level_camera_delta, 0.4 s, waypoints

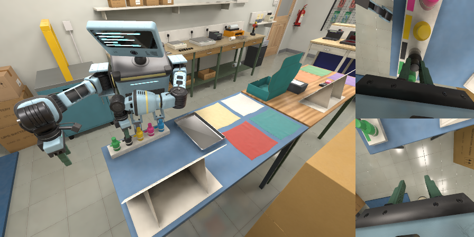R -437 504 387, 0 100 1, 53 0 -85, 50. L -296 634 645, -1 100 -1, 54 0 -84, 22. Base. Camera 740, 0 63 78, 100 1 0

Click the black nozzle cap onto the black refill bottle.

R500499500 L501495500500501499478 B500501500
